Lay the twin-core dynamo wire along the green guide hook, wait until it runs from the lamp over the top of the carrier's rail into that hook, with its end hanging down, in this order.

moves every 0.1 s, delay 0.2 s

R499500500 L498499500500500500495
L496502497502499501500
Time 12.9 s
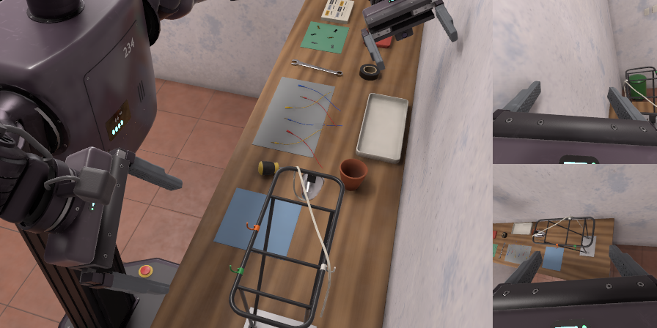C548 R477622330564573523494534406110e367610301 L569623422511507401410542493110e492640523

L492507491504499502487
R498499500 L486512485507498504500
L482515479509497505484
L478519474511497506500
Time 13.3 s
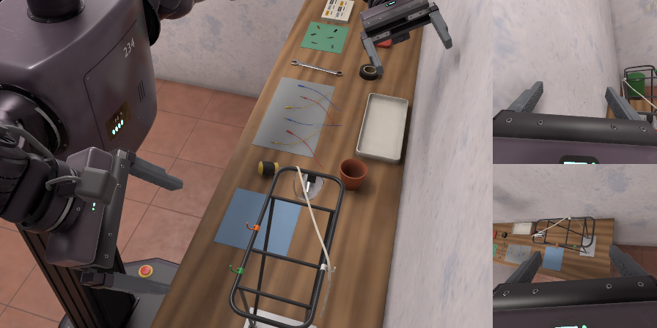C548 R477622330564573523494534406110e367610300 L566626418512513402408539493097e492640524

L476522471513496508490
L474524470515496509500
L474523470515496508490
L474523471515496508500
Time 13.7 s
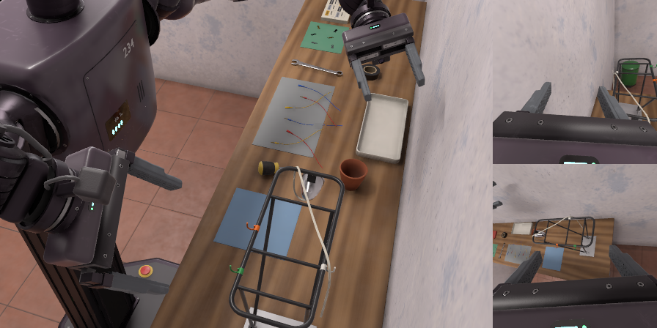C548 R477622330564573522494534406110e367610300 L556635406515533407404529495076e496640520

L474523471515496508490
L474523471515495508500
L473523471515495508489
L473523471515496508500e529493459
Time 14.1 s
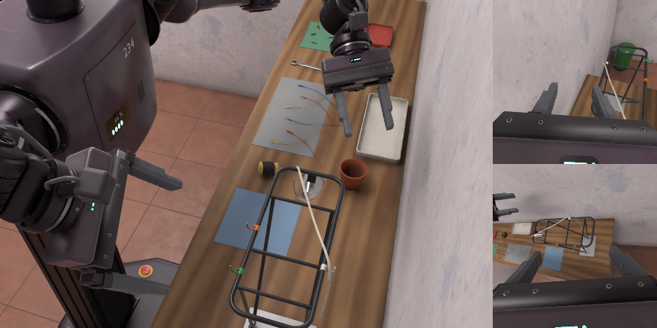C548 R477622330564573522494534406110e367610300 L546646392515554418402518493056e507642509

L473522471514496508492e527481462
L474521472514496508500e524475465
L475520475513496508494e521472461
L479517479511497506500e516474465
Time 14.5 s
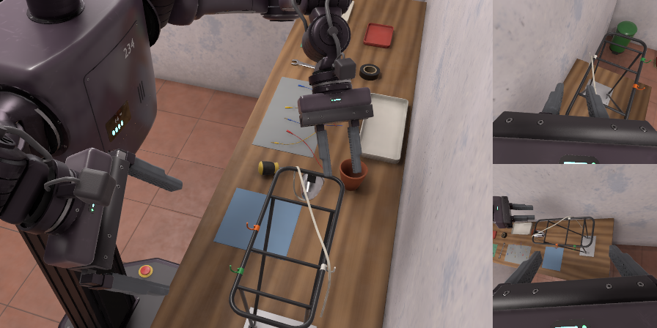C548 R477622330564573523494534406110e367610300 L534656379512573432401507490036e519635492

L483513484509498505500e511480471
L489508491505498503500e505488482
Le502494493
Re501500499 L498500502500500500500
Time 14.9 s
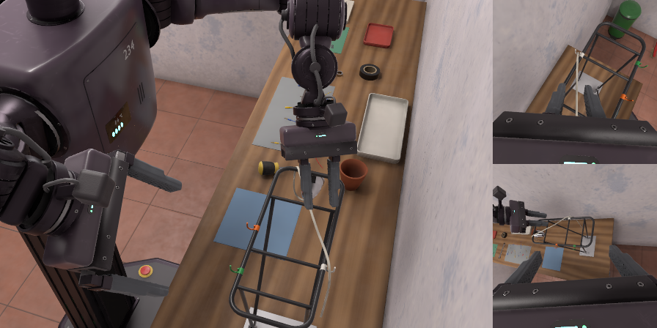C548 R477622329564573523494534406110e367610300 L527662371508582443401500486030e524626480

L499499502
hold
hold
hold
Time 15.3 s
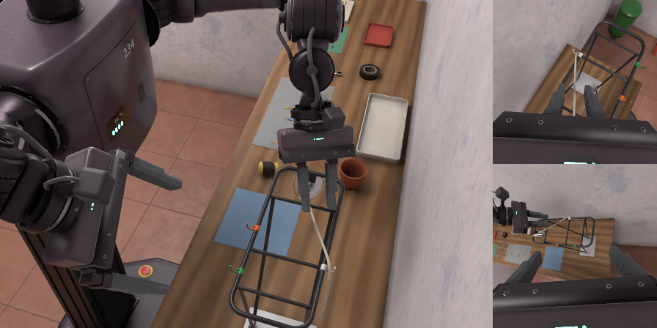C548 R477622330564573523494534406110e367610301 L527663371508582443401500486030e524625480

hold
L499499502
hold
L499499502
hold
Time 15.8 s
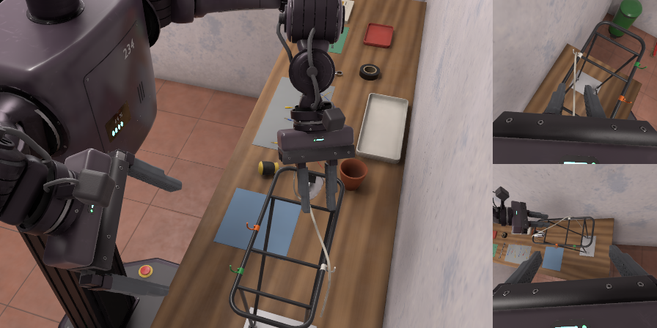C548 R477622330564573523494534406110e367610301 L527662371508582443401500486030e524625480

hold
L499508498500500500496e500502501
L499517496e500500500
L500521496e500503500
L500520497
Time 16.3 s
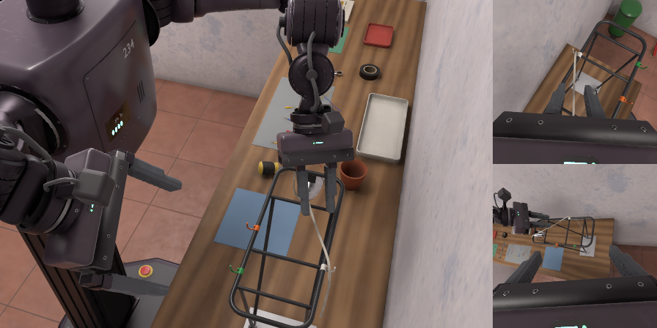C548 R477622330564573523494534406110e367610301 L527666369508582443401500486030e524625480

L499518499500500500496
L499514500499500500496
L499509502500500500496
L499507501501500501496
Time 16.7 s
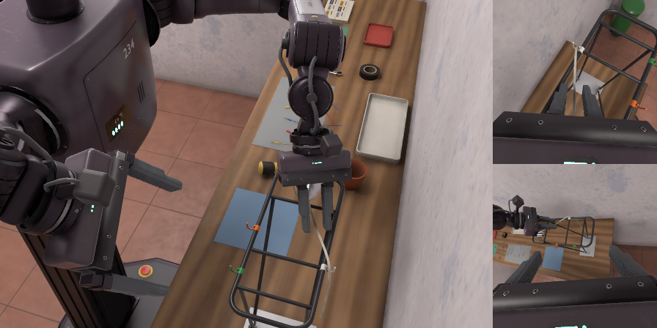C548 R477622330564573523494534406110e367610301 L527673368508582443401501486022e524628481

L500500500500500500496
L499499501499500500496
L499498502499500500496
L499498502500500500496
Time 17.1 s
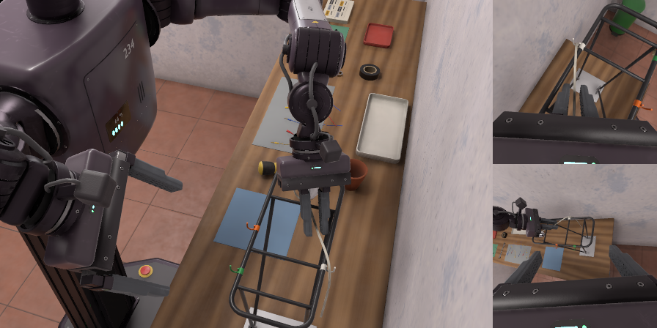C548 R477622329564573523494534406110e367610301 L527675368508582443401500486014e524629481

hold
L499500501500500500497
hold
L499498502500500500497
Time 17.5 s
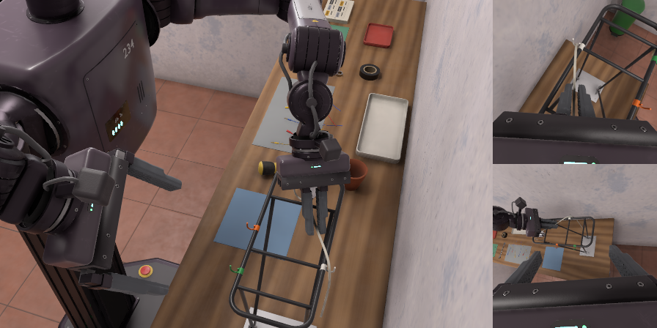C548 R477622330564573523494534406110e367610301 L527675368508582443401500486003e524629480

L499493506
L498488511
L497485518
L496485525
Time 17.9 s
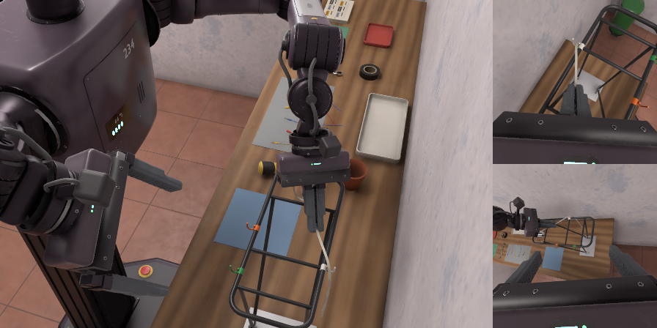C548 R477622330564573523494534406110e367610301 L527673370508582443401500486002e524628482

L495490531500499500505
L495496535
L495500534500499500500
L495502530
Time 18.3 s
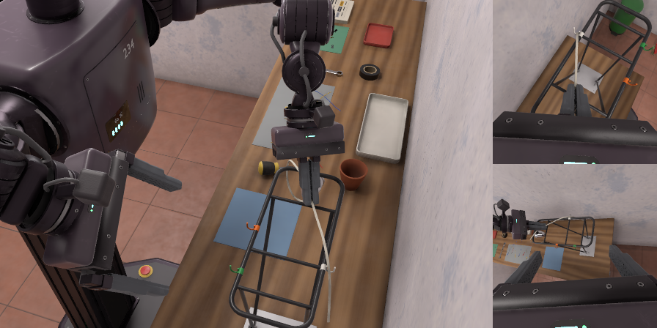C548 R477622330564573523494534406110e367610301 L525668383509582443401500485002e520627494

L497506521
L498509512500500500518
L498506505
L499502502
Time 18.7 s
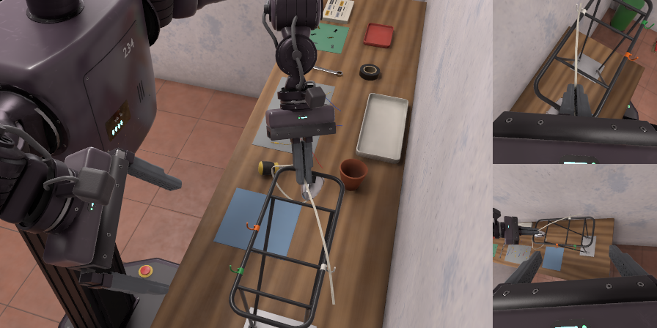C548 R477622330564573523494534406110e367610301 L523671392509582443401500485016e515628503

hold
L499498501
L500492498
L500486494
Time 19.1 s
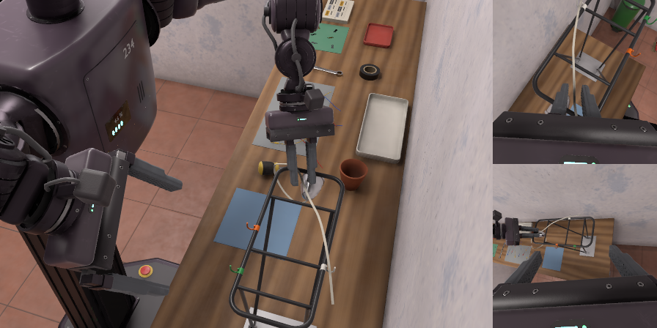C548 R477622330564573523494534406110e367610301 L523671392509582443401500485020e514628504

L503485485500502500503
L505488476500504500504
L507492469500505500500
L507494468500505500506
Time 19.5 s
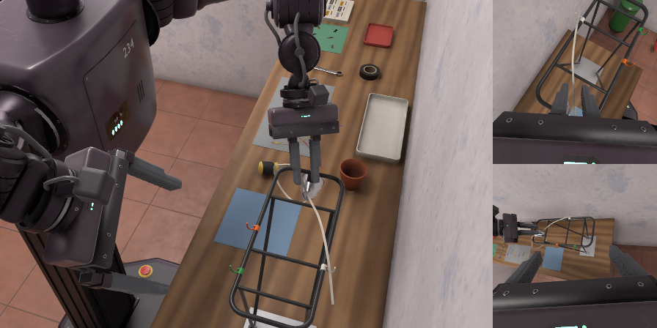C548 R477622330564573522494534406110e367610301 L525666386507582443401500488020e519626497

L505495473500505500500
L504496480500504500500
L502497491
L500498499
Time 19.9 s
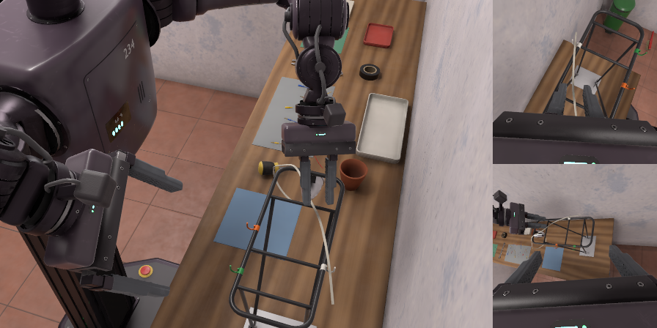C548 R477622329564573523494534406110e367610301 L528664373503582443400500495026e523624484

hold
hold
hold
hold
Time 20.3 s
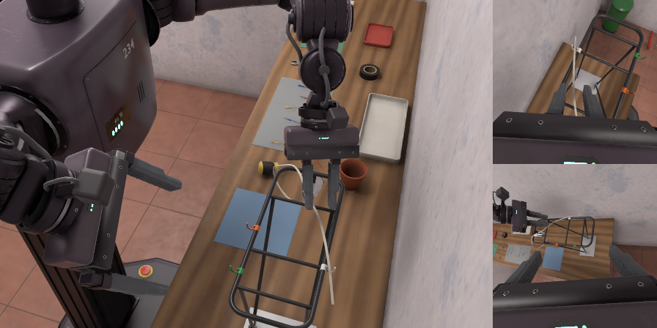C548 R477622330564573523494534406110e367610301 L528664373503582443400500495026e524624483

L499507501500498500496
L499514501500496500500
L499516501
L499516501499498500500
L500515501499499499496
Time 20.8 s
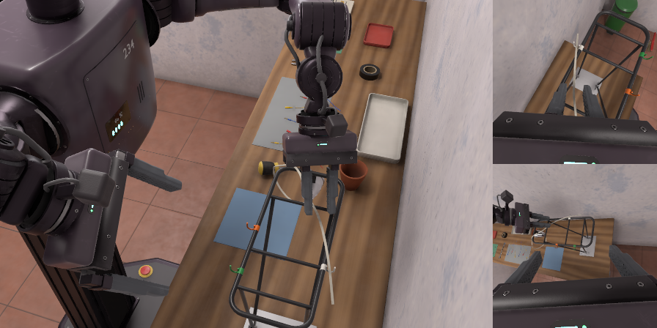C548 R477622330564573523494534406110e367610301 L528669372505582443400500491022e523627484

L499512501
L499506501500500500497
hold
hold
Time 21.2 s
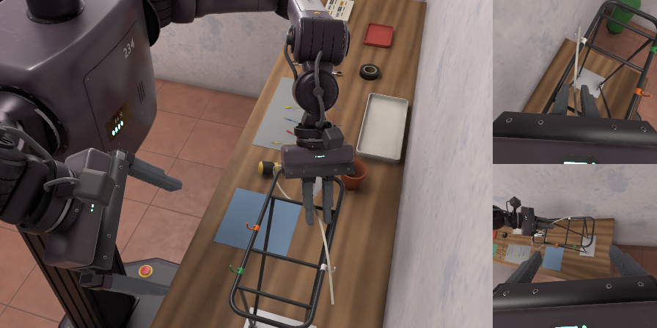C548 R477622330564573523494534406110e367610301 L528674372506582443400500490015e523630485

L499499501500500500496
hold
L499499501500500500497
hold
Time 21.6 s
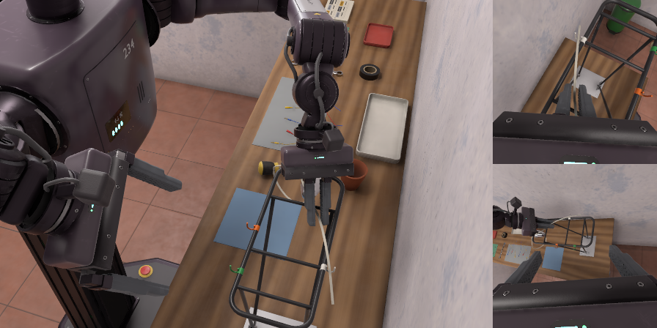C548 R477622330564573523494534406110e367610301 L528674372505582443400500490011e523629484

L499500502500500500497
hold
L500498501
L499490500499500500500
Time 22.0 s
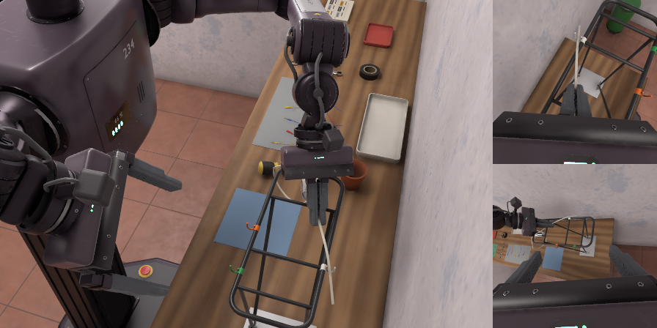C548 R477622330564573523494534406110e367610301 L528674372505582443400500490002e523629484

L498480499498501500500e501490500
L497471498498503500500
L496463497498504500500
L495456496497504500500e502473498
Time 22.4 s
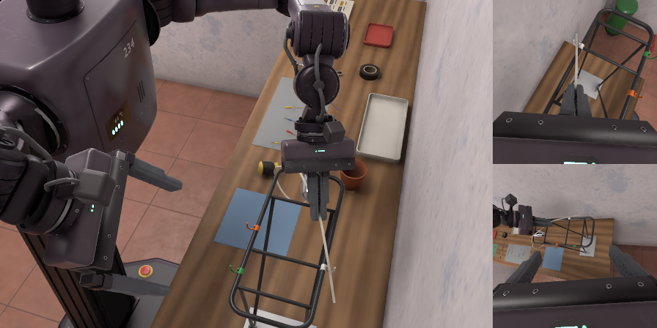C548 R477622330564573523494534406110e367610301 L528666371504581441400500493002e523626484

L493452494496505500500e501470498
L486456491497509500500e502477492
L478465487497513500500e501479487
L474474485497516500500e500479487
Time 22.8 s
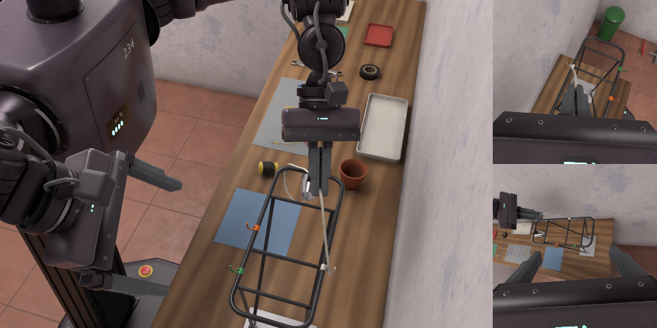C548 R477622330564573523494534406110e367610301 L524647368499578438400500502002e524615482

L471482486498517500500
L470488488498517501500
L470492492499517501500
L472496498500518500500
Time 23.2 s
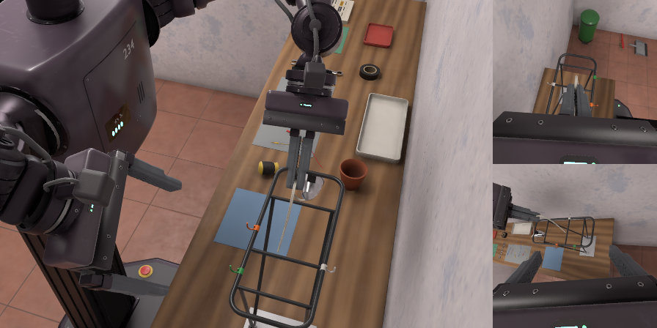C548 R477622330564573523494534406110e367610300 L512639361483576437404500527002e525609476

L473500503500518499500
L473504504500517500500
L474508502501516500500
L478520494502512499500
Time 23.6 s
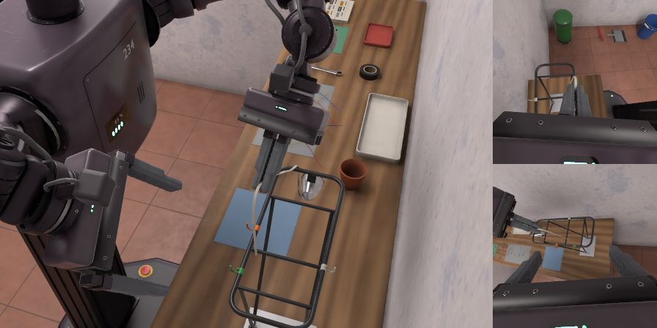C548 R477622330564573523494534406110e367610300 L500639360467576444414500551002e525608471

L483531487502507499500
L489535485502502498500
L494534487503498497500
L498531493503493497500
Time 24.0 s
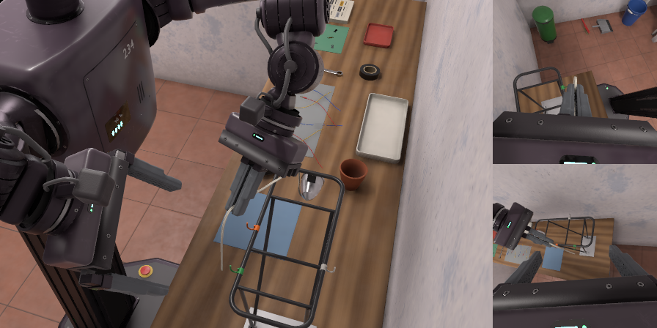C548 R477622329564573523494534406110e367610300 L493651355462579451421500561002e526611463

L502527497503490497500
L506521500503487498500
L508514501503487498500
L505507501502492498500
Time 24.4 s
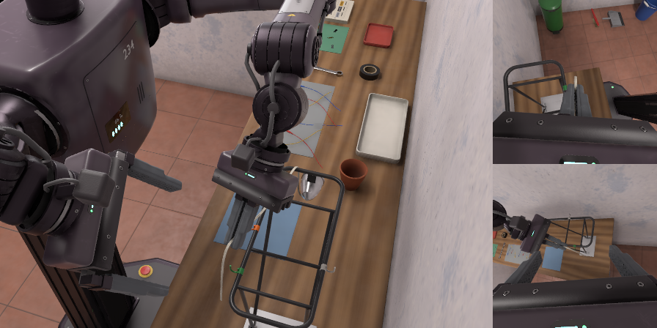C548 R477622330564573523494534406110e367610300 L494663353472583451413500549002e526614459

hold
hold
hold
L500499502
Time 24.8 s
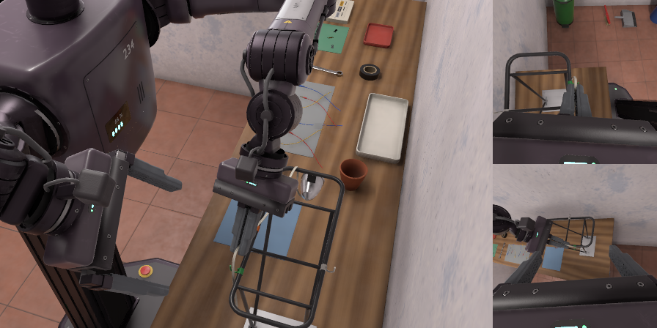C548 R477622330564573523494534406110e367610300 L495665352477584451410500543002e526615459

hold
hold
L500500502
hold
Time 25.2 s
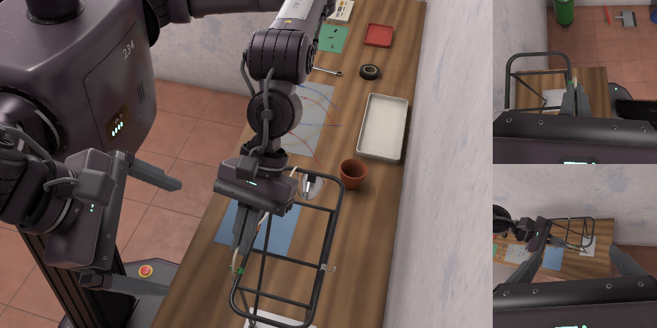C548 R477622330564573523494534406110e367610300 L496665353477584451410500543002e526615459

L499499502
hold
hold
hold
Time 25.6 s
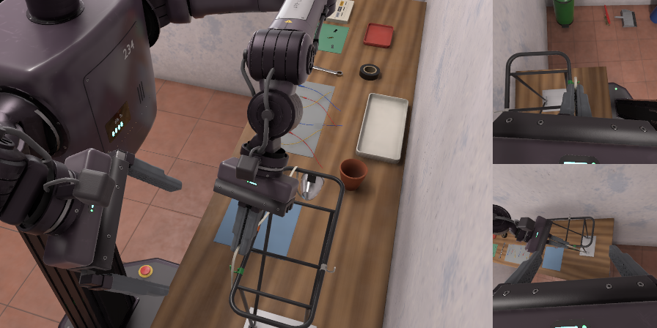C548 R477622330564573523494534406110e367610300 L496665353477584451410500543002e526615459

hold
hold
hold
hold
